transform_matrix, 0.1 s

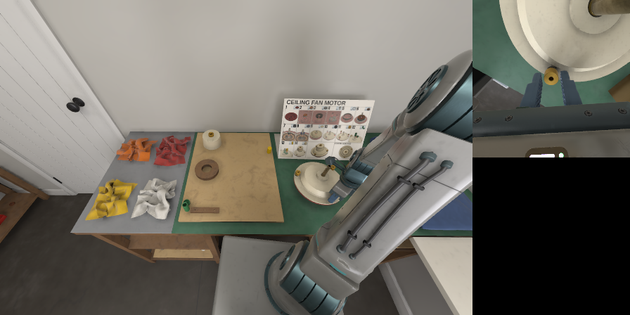R 356 -191 91, 0 0 -100, 73 -68 0, 26. Base. Camera 0 158 716, 64 7 -77, 10 -99 0
matrix: 0.684 0.730 -0.002 0.356 0.730 -0.684 0.001 -0.191 0.000 -0.002 -1.000 0.091; gripper: 0.026
base: 0.000 0.000 0.000

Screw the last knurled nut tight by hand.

matrix: 0.628 0.778 -0.002 0.356 0.778 -0.628 0.001 -0.191 0.000 -0.002 -1.000 0.091
